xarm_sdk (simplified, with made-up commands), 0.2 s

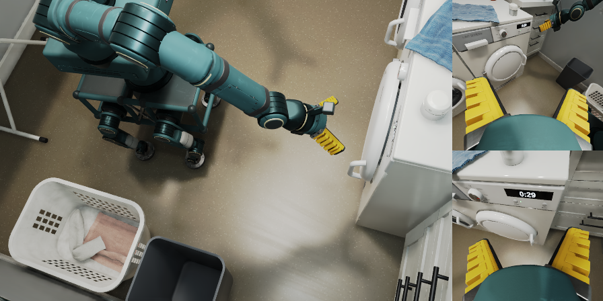R 727 -261 770, 77 20 -61, 25 -97 0, 87. L 471 208 869, 53 -71 -45, -80 -60 1, 87. Camera 711 -706 1703, -24 33 -91, 96 22 -17
right.set_servo_cartesian([727.4, -261.2, 770.5, 179.7, -52.2, 14.6])
right.set_gripper_position(846)
left.set_servo_cartesian([470.9, 207.5, 868.8, 178.4, -63.0, -51.4])
left.set_gripper_position(848)

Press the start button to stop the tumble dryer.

finish()
